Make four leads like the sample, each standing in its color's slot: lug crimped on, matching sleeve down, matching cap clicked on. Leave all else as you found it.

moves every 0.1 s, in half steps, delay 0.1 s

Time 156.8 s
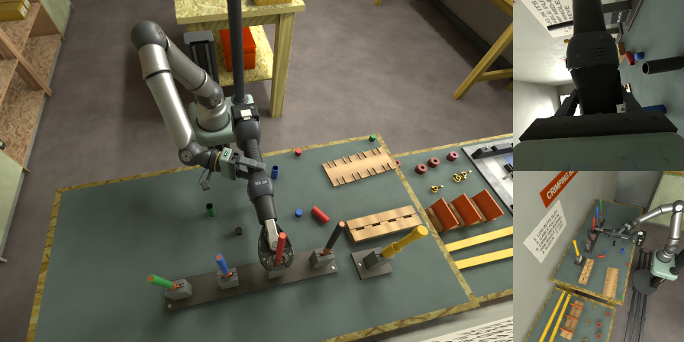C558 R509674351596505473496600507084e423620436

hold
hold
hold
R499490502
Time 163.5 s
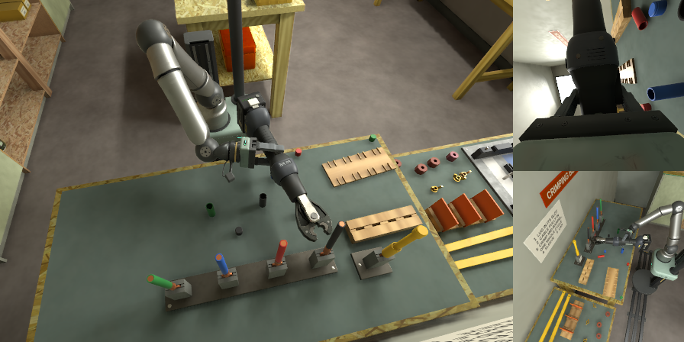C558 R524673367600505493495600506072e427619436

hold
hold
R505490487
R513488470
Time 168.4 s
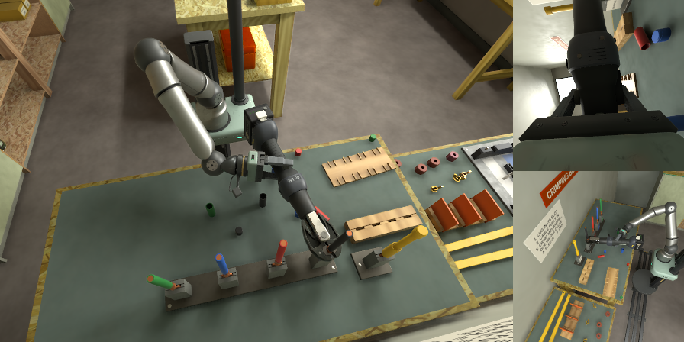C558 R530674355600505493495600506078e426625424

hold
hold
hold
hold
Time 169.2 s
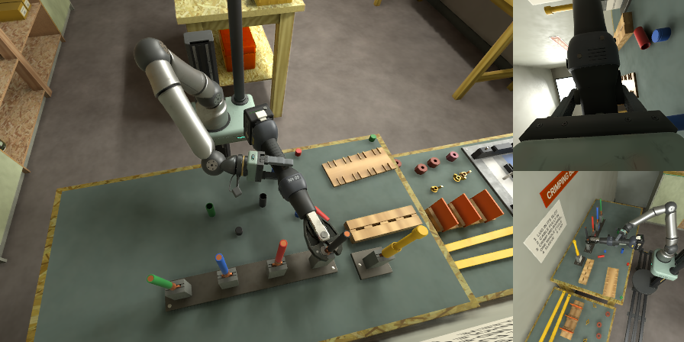C558 R530674355600505493495600506078e426625424

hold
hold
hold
R499488502503500499490
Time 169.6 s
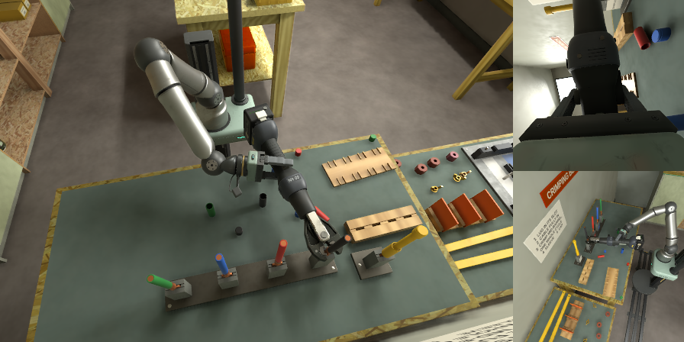C558 R530674355600505493495600506078e426625424

R499488502503500499490
R498490503501500498490
R498490503501500498490
R498490503500500500490
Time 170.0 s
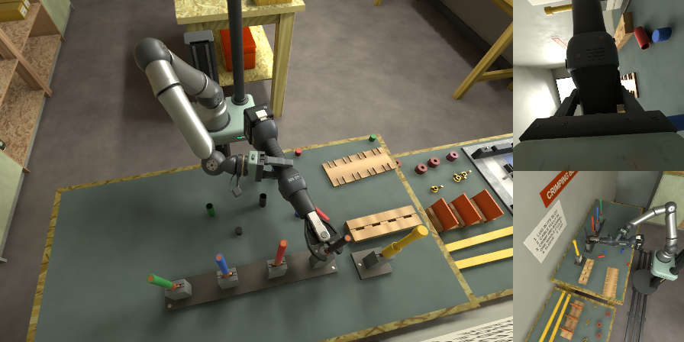C558 R530674355600505493496600506072e426625424

R491490520
R481488540e496480539
R473486558
R468488562502498501500
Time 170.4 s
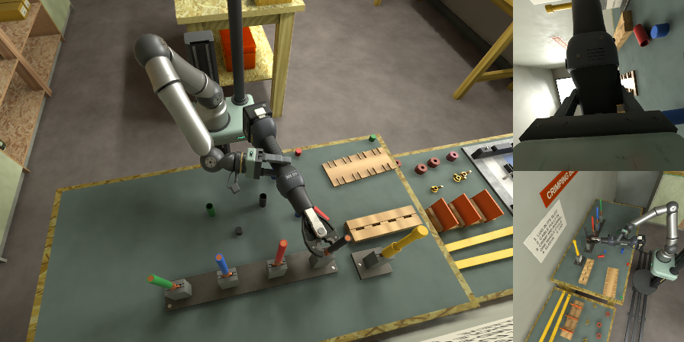C558 R526674363600505492495600506072e426621431

R450488550500500507500
R427494534496500514500
R406506510492504521500
R394512491490508524500
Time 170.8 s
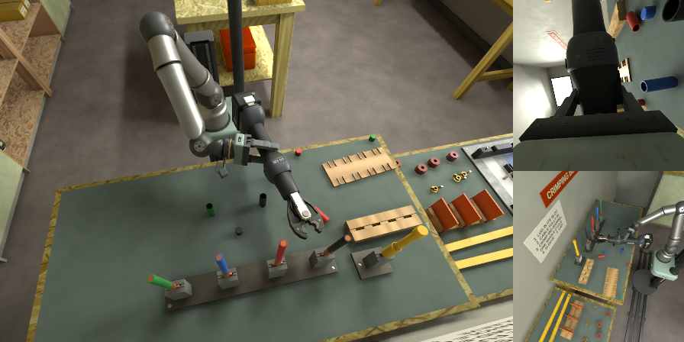C558 R511675370598516492484599502072e431614446

R391512485491508527500
R389512484490508529500
R387512483490508529500
R387512483490510529500
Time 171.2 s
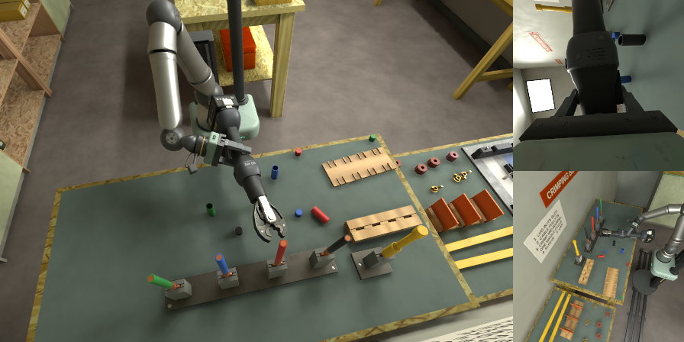C558 R490679367593533487466594495072e434612453

R386510485490510529500
R385512484490510529500
R384514481491508527500e477504503
R385516479491508527500
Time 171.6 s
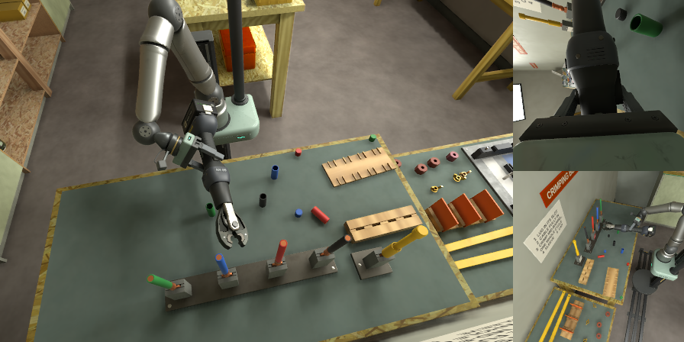C558 R463685363582553478443582488072e432612455

R386518477488508528500
R388518474487510530500
R389516468490510529500
R389516460492508530500
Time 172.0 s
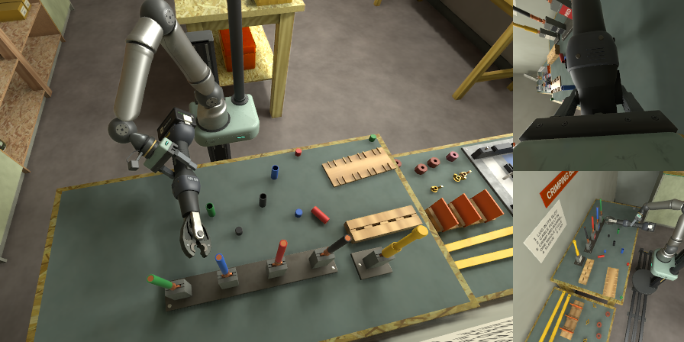C558 R440691357567567469427566484072e426614453

R395510450491506532500
R400504441491508532500
R405494433492508530500
R411486427490506529500
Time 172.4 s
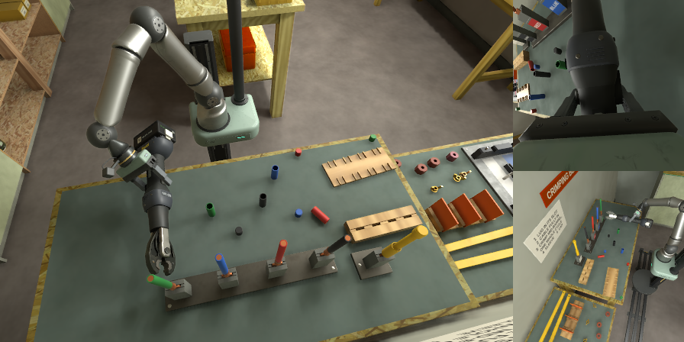C558 R421696346551578464414548483072e418618446

R417478419490504529500
R425474414490504529500
R430472410490504529500
R432470410490504529500
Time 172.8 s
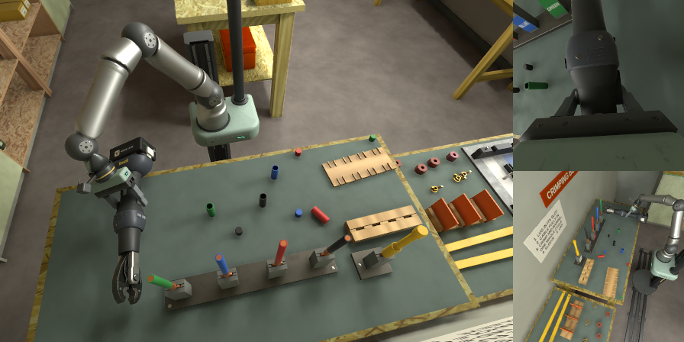C558 R403695325531586459405525482072e413625433

R435472409491502527500
R440476409491502527500
R447492416493502524500
R458508429495502520500
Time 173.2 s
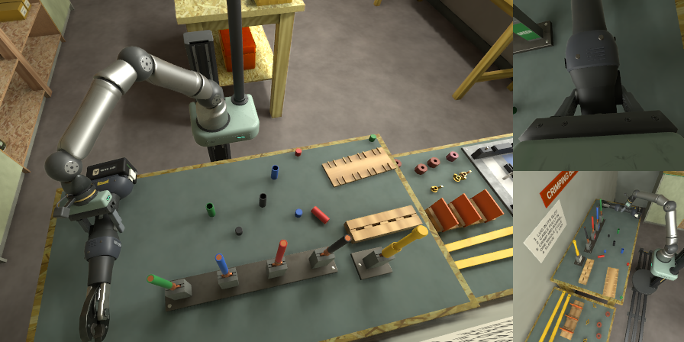C558 R392694307515588455402508482072e411636417

R473518459496502514500
R487518483495502509500
R494508499
R494502503
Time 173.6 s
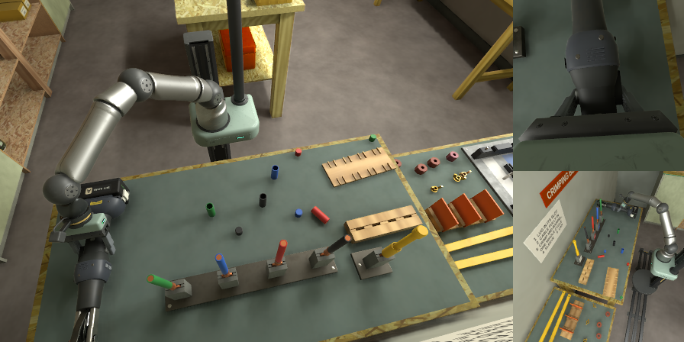C558 R388704298508588453401500483072e411642411

R496498502
R498494503
R497486505
R497486505
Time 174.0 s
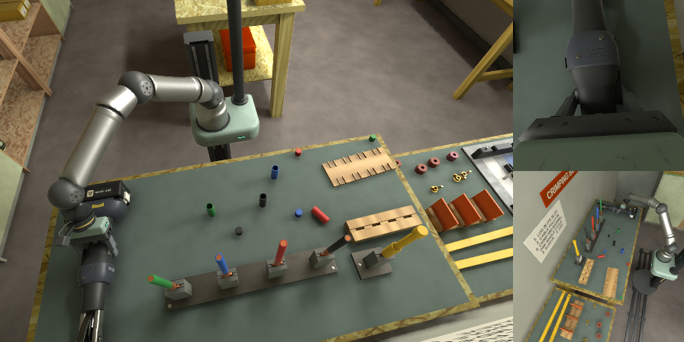C558 R388706298508589455402500483071e411643410

R495488504
R497502501496502500531
hold
R498504503
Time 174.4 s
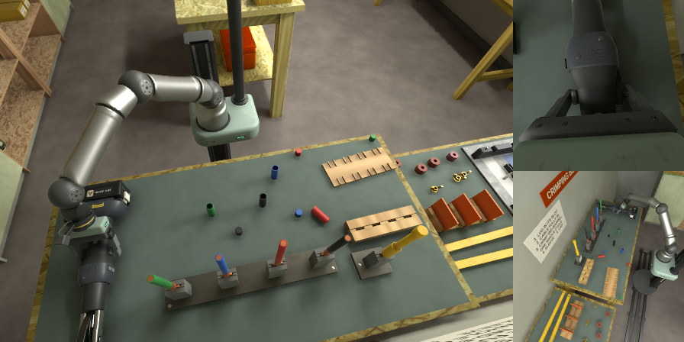C558 R388706298508588453401499483103e411642411

hold
hold
hold
hold
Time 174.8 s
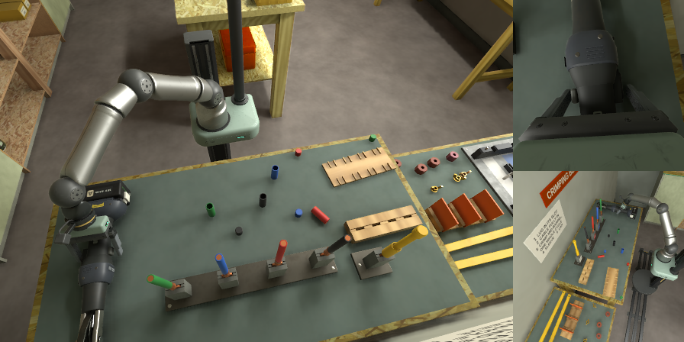C558 R387706298507588453401499483103e411642411

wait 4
R499500497
hold
hold
R500500500
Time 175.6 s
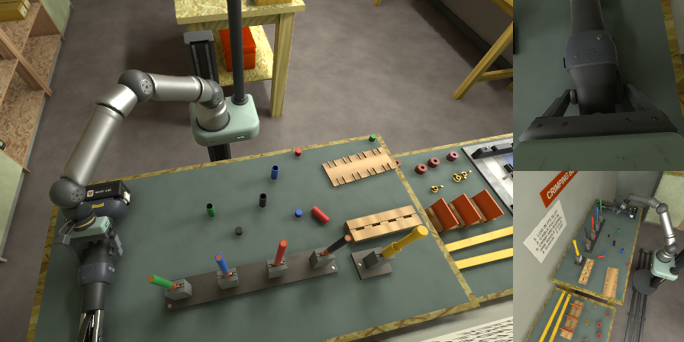C558 R387706298507588453401499483103e410643411

hold
R500492500
R500470500
R502446501
R500428500
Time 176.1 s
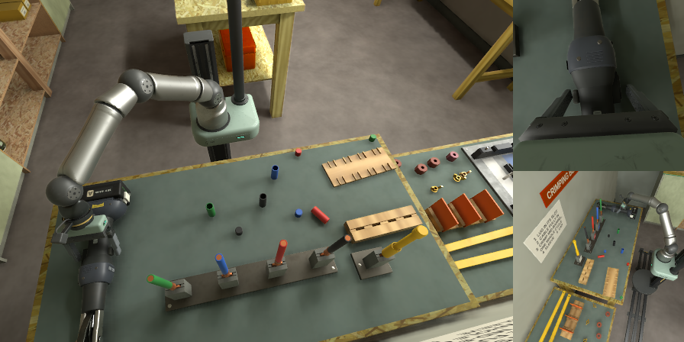C558 R387700298507588453401499483103e411642411

R504426500498498499500
R516444505497496498500
R533464515493492496500
R559482525488486493500e500456556
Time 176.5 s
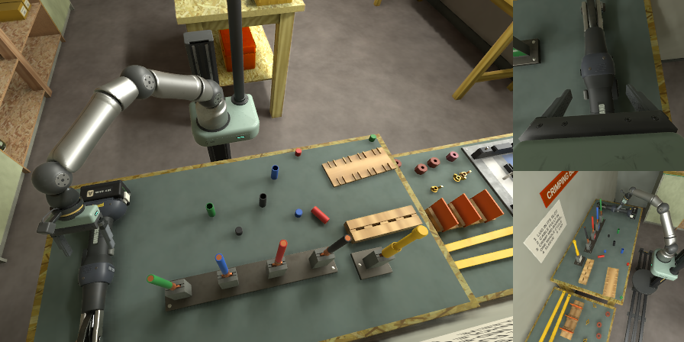C558 R393687300512586450402501479103e413638414

R581494536484482491460
R591498542481480489460
R598498543479480488460
R597498545481478489469
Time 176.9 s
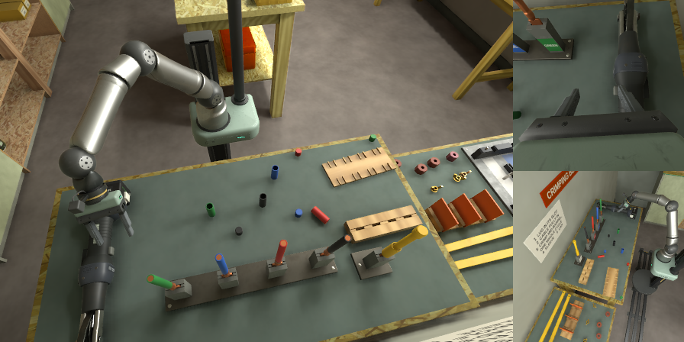C558 R413687309527576441407504464047e414626430

R598498543481478489500
R596500542479478488500
R595500544481478489500
R595500544481478489500
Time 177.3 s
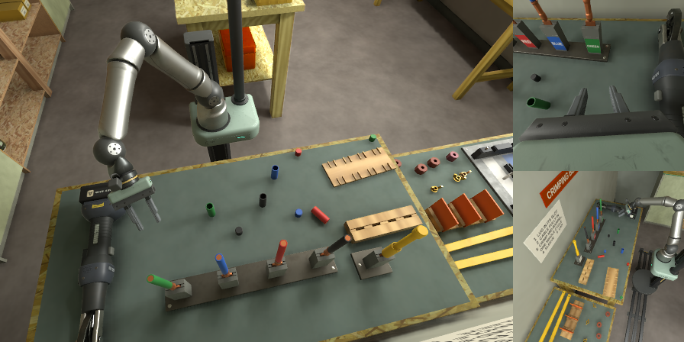C558 R435687319543564436415505448041e413622442

R598502543480478486500e453512537
R595504544480478486500
R593506543481478489500
R592510540480478491500
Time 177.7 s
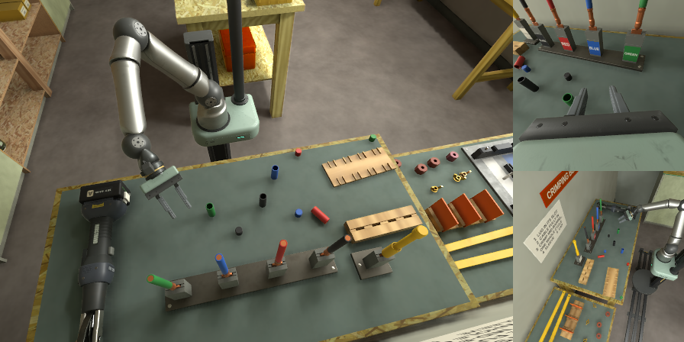C558 R454688328556551435423503436041e402626448

R578514534483480490500
R553516524488486493500
R533514515491490495500
R517508507
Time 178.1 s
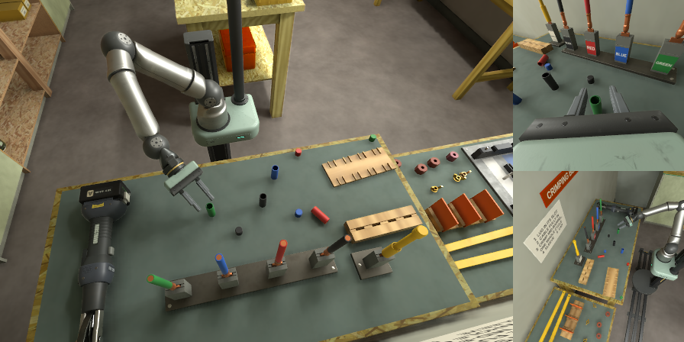C558 R467691334567541438432500427041e389637446

R506502501
hold
hold
hold
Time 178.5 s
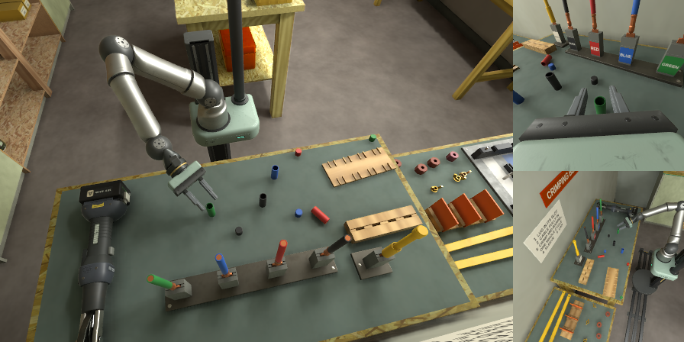C558 R468691334567541438432500427041e388637446

hold
R498516499
R497530501
R499532502
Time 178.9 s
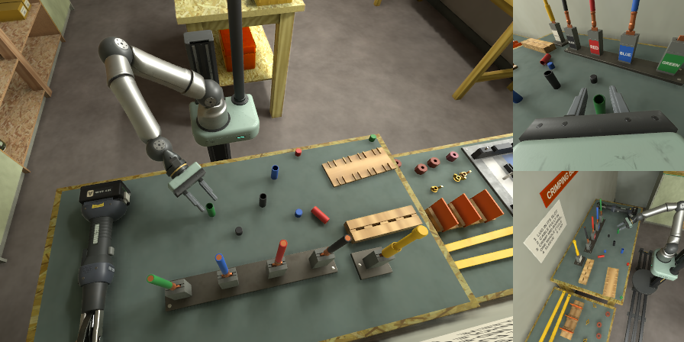C558 R468694334567541438432500427041e386640445

R500528500499500502497
R500520500500500500496
R500512500500500500500
R500506500500500500497
